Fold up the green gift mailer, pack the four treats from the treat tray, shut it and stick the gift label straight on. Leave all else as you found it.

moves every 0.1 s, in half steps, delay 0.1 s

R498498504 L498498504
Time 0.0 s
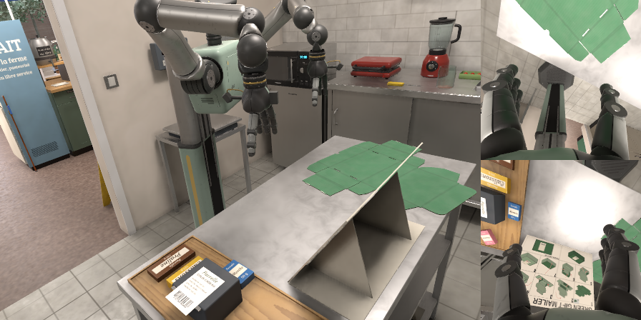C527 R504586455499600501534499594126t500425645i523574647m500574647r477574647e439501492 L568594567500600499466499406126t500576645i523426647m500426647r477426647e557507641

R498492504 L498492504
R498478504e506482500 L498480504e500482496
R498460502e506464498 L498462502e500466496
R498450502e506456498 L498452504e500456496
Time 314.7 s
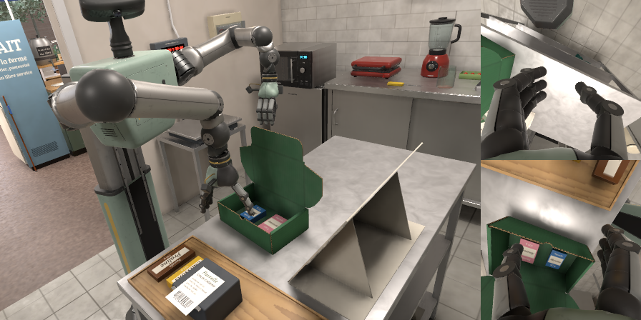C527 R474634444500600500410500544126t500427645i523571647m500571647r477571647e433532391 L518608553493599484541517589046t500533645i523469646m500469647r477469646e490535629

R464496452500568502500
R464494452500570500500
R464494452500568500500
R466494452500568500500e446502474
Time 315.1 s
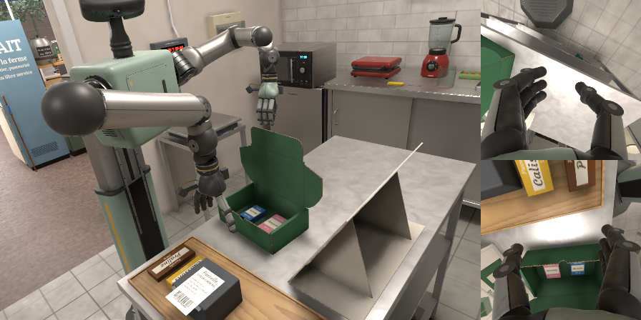C527 R466633433500600500450500586126t500427645i523571647m500571647r477571647e418535382 L518608553493599484541517589046t500533645i523469646m500469647r477469646e490535629

R466496452500570500500e448504478
R464496452500570500500e444506478
R464496452500568502500e446498482
R464494454500568502500e450490488
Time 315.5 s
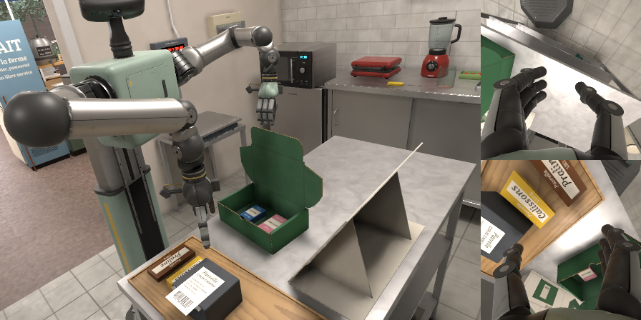C527 R460633424501600500493500600126t500427645i523571647m500571647r477571647e408536378 L518608553493599484541517589046t500533645i523469646m500469647r477469646e490535629

R464494454500570500500e446496488
R466496452500570500500
R464496452500568500500
R466496456500564500500
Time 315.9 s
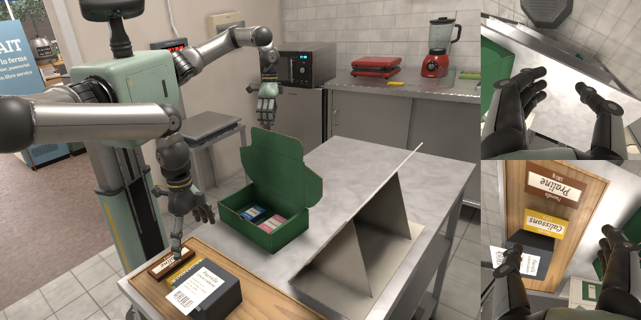C527 R452632412500600500550500587126t500427645i523571647m500571647r477571647e392537374 L518608553493599484541517589046t500533645i523469646m500469647r477469646e490535629

R478496474500540500500
R492498492500514500500
hold
hold
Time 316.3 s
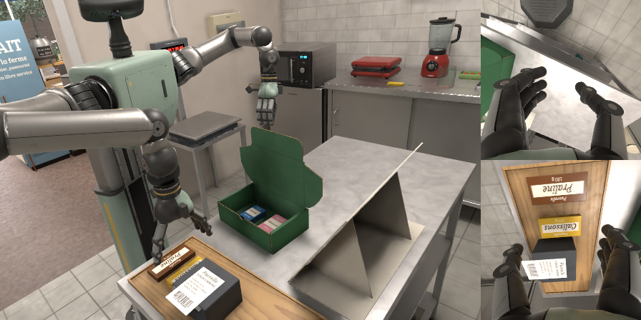C527 R448631407500600500569500572126t500427645i523571647m500571647r477571647e387538374 L518608553493599485541517590046t500533645i523469646m500469647r477469646e490535629

hold
hold
R496532498
R498566496500498500500e518520498
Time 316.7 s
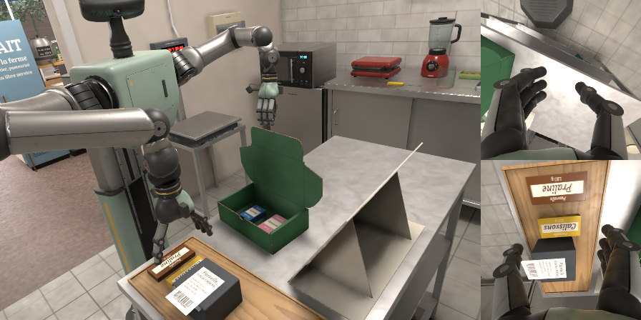C527 R448632408500600500569500572126t500427645i523571647m500571647r477571647e388539374 L518608553493599484541517589046t500533645i523469646m500469647r477469646e490535629

R498574496e522522500
R500564498
R498558500
R496552502
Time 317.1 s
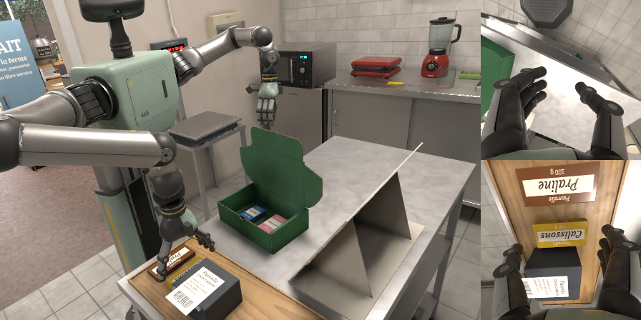C527 R448647407500600500569500573126t500427645i523571647m500571647r477571647e392544373 L518608553493599485541517590046t500533645i523469646m500469647r477469646e490535629

R496544502e506536498
R498534500
R498518498
hold
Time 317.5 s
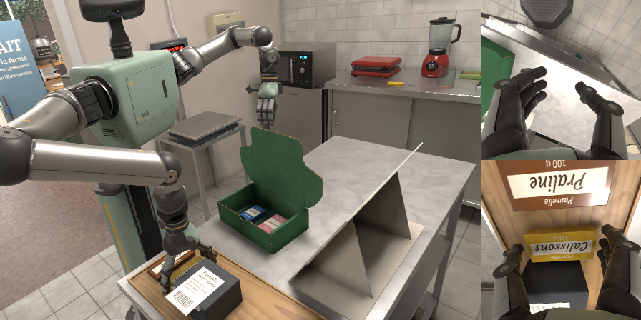C527 R448656407500600500568500573126t500427645i523571647m500571647r477571647e393549373 L518608553493599484541517589046t500533645i523469646m500469647r477469646e490535629

hold
R498498502
hold
hold
R498500500t500503500i500497500m500497500r500497500
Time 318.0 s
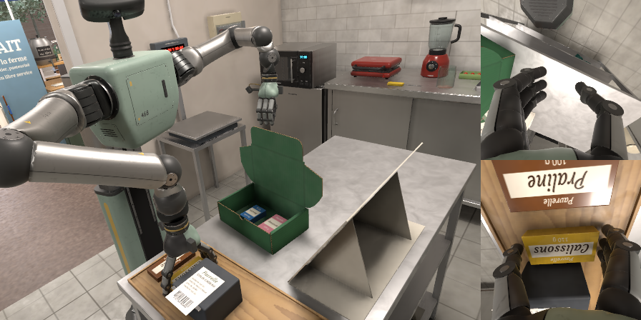C527 R448656407500600500568500573126t500427645i523571647m500571647r477571647e393550373 L518608553493599484541517589046t500533645i523469646m500469647r477469646e490535629

R498502500t500504500i500496500m500496500r500496500
R498502500t500504500i500496500r500496500
R498502500t500504499i500496499m500496499r500496499
Ri500496499m500496499r500496499
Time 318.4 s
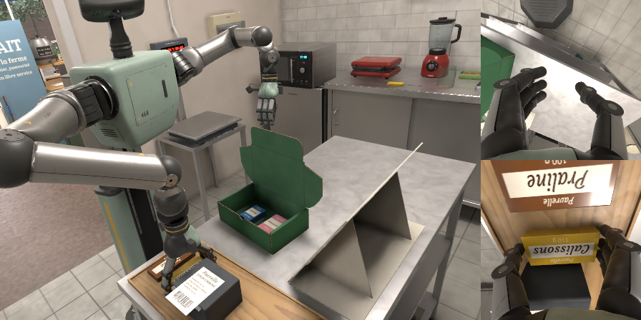C527 R448657407500600500568500573117t500431645i523566647m500566647r477566647e393550373 L518608553493599485541517590046t500533645i523469646m500469647r477469646e490535629

Rt500503500i500496500m500496500r500496500
Rt500503500i500495500m500495500r500495500
Rt500504500i500495500m500495500r500494500
Ri500495500m500495500
Rt500499500i500499500m500499500r500499500
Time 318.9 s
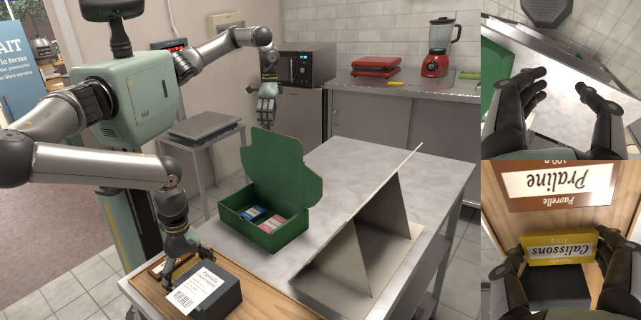C527 R448657407500600500568500573108t500435645i523560647m500560647r477560646e393550373 L518608553493599484541517590046t500533645i523469646m500469647r477469646e490535629

Rt500505502i500499501m500499501r500499501
Rt500510502i500497501m500497501r500497501
Rt500514503i500495501m500495501r500495501
Rt500512502i500494501m500494501r500494501
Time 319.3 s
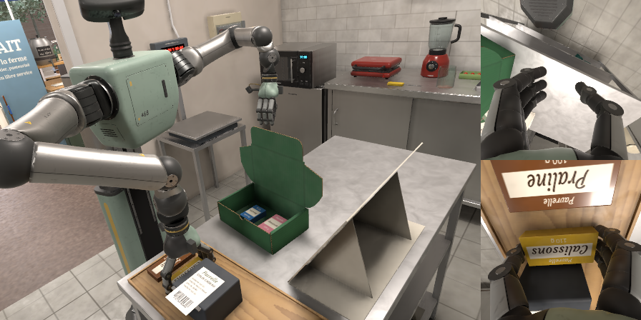C527 R448657407500600500568500573107t500436645i523560647m500560647r477560647e393550373 L518608553493599484541517589046t500533645i523469646m500469647r477469646e490535629

R498494502t500512502i500492501m500492501r500492501
R498474502
R498448500
R498422500
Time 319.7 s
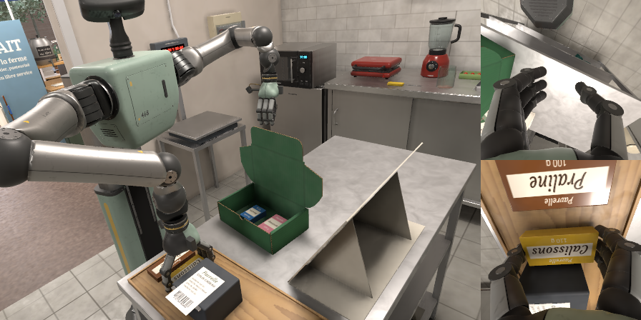C527 R448654407500600500568500573106t500436645i523560647m500559647r477559647e393549373 L518608553493599485541517590046t500533645i523469646m500469647r477469646e490535629

R500404502
R506406510500494500500e500456506
R518424522500482500500e524446510
R538458544500464502500e562450513
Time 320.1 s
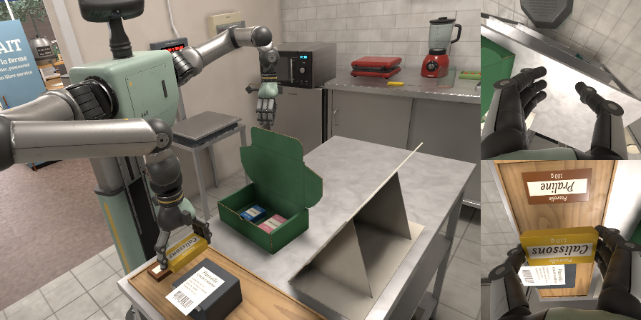C527 R450633409501600500564499577106t500436645i523559647m500559647r477559647e390539374 L518608553493599485541517590046t500533645i523469646m500469647r477469646e490535629

R557488562500448502500e598466523
R567500571498440500500e608474529
R569502575500438500500
R565502573500440500500
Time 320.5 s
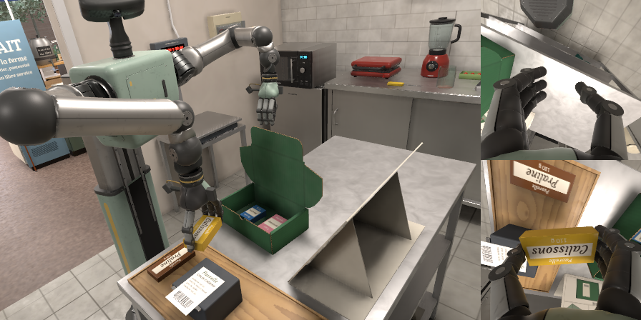C527 R462632421500600500532500595106t500436645i523559647m500559647r477559647e406534378 L518608553493599485541517590046t500533645i523469646m500469647r477469646e490535629

R561502573500440498500
R563500573500438498500
R565502571500438500500e586490557
R565502571500440500500e583490563
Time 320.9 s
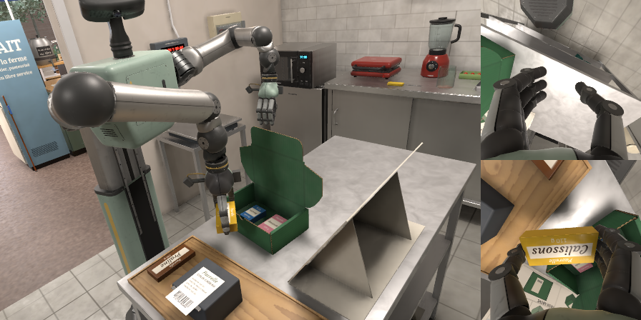C527 R478633439499600500481500598106t500436645i523559647m500559647r477559647e432531391 L518608553493599485541517590046t500533645i523469646m500469647r477469646e490535629

R565502571500440498500e577492567
R565500571502440498500
R557500564500444498500
R534500540500464498500
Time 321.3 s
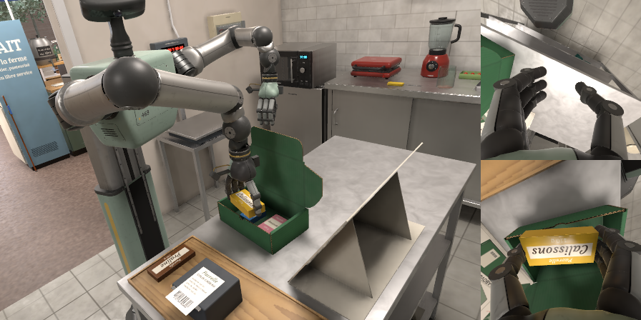C527 R492634454500600500440500580106t500436645i523559647m500559647r477559647e447530405 L518608553493599484541517590046t500533645i523469646m500469647r477469646e490535629

R510498514
hold
hold
hold
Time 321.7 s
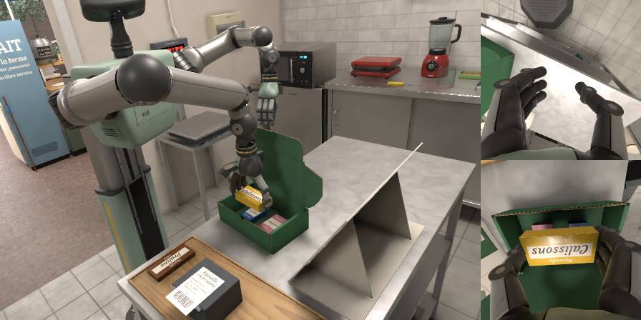C527 R494634456500600500436500577106t500436645i523559647m500559647r477559647e448530407 L518608553493599484541517589046t500533645i523469646m500469647r477469646e490535629

hold
R498538500500498500500
R498574498
R498578498
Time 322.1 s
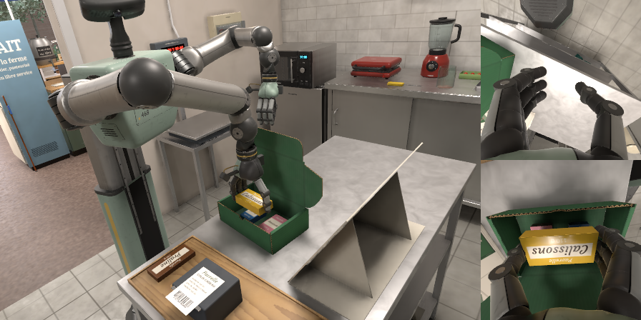C527 R494642456500600500435500576106t500436645i523559647m500559647r477559647e450535407 L518608553493599484541517589046t500533645i523469646m500469647r477469646e490535629

R498562498e514536508
R496542498
R496524500
R496512500
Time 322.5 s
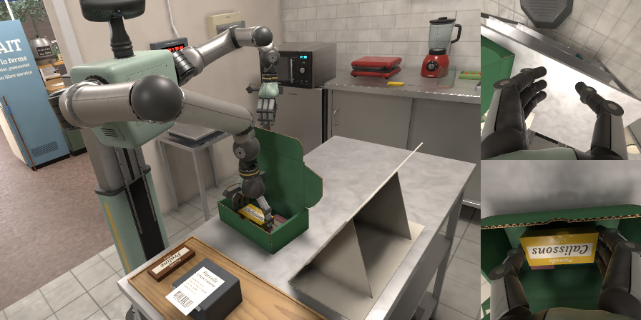C527 R494652455500600500435500576106t500436645i523559647m500559647r477559647e452540409 L518608553493599484541517589046t500533645i523469646m500469647r477469646e490535629

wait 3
Rt500506501i500496500m500497500r500496500
Rt500499500i500499500m500499500r500499500
Ri500501500m500501500r500501500
hold
Rt500500501i500501500m500501500r500501500
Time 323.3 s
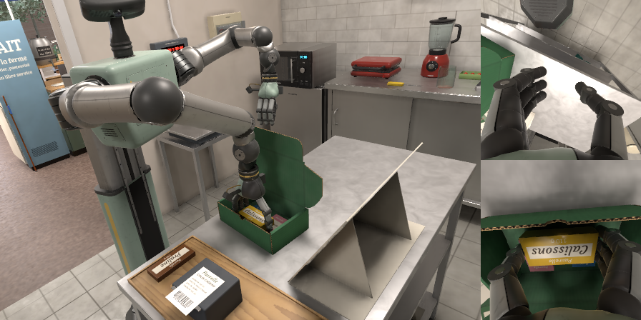C527 R494653456500600500435500576109t500434645i523561647m500560647r477560646e452541409 L518608553493599484541517589046t500533645i523469646m500469647r477469646e490535629

Rt500499500i500501500m500501500r500501500
Rt500495500i500505500m500505500r500506500
Rt500494499i500507500m500507500r500508500
Rt500496500i500506500m500506500
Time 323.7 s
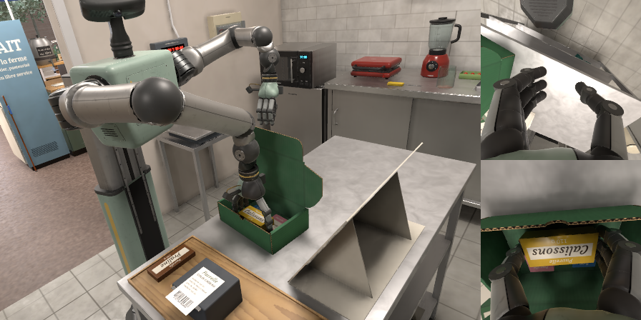C527 R494653456500600500435500576112t500433645i523562647m500562647r477562647e452541408 L518608553493599484541517589046t500533645i523469646m500469647r477469646e490535629

Rt500499500m500504500
Ri500501500
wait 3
R498494500 L496494498
R498482500e502484504 L496482498e502482496
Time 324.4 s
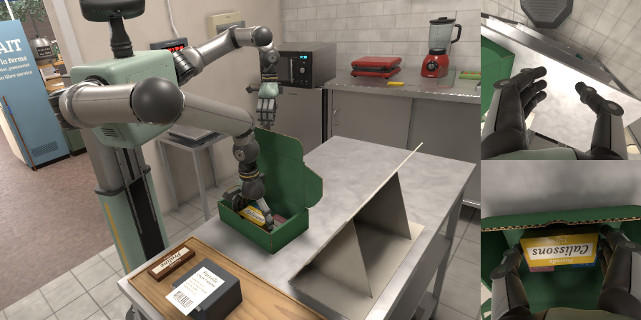C527 R494653456500600500435500576123t500429645i523568646m500569647r477569646e452541408 L518608553493599484541517589046t500533645i523469646m500469647r477469646e490535629

R498468500e502470502 L498466500e502468496
R496454498e500460500 L498452500e504460498
R496448498e500456500 L496448500e504456496
R498452500e502456502 L496452498e502454496
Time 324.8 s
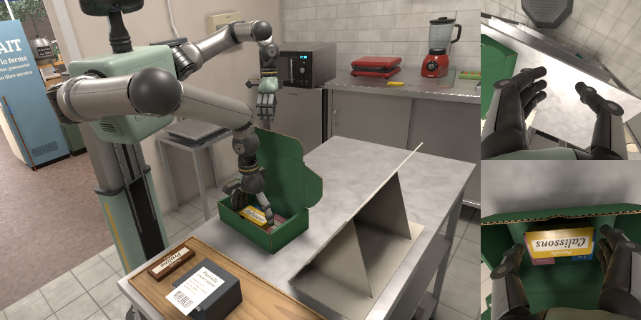C527 R494645455500600500435500576123t500429645i523568646m500569647r477569646e452533408 L518600553493599484541517589046t500533645i523469646m500469647r477469646e490527629

R498462500e502464504 L496460498e502458496
R496468500e502470502 L496466498e504464496
R496464500e502466502 L498464498e504464498
R498460498e502462502 L496460500e502460498
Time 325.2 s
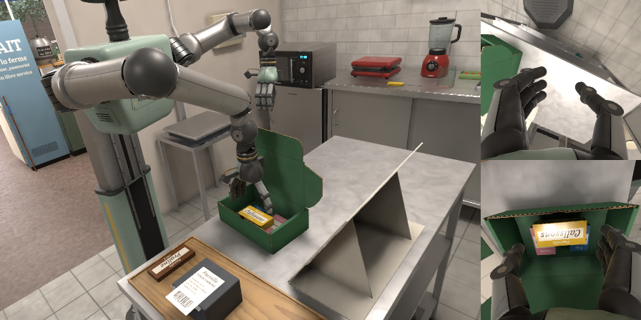C527 R494636456500600500435500576123t500429645i523568646m500569647r477569646e452524408 L518591553493599484541517589046t500533645i523469646m500469647r477469646e490519629

R498462498e502464502 L496462500e502460498
R496476500e504474504 L496476500e504466498
R496490500e504488504
Re502500502
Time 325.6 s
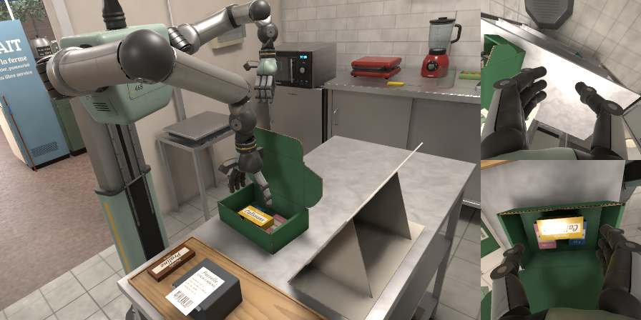C527 R494630456500600500435500576123t500429645i523568646m500569647r477569646e452518409 L518585553493599484541517589046t500533645i523469646m500469647r477469646e490512629

L498498498
hold
hold
Rt500499500i500502500m500501500r500501500
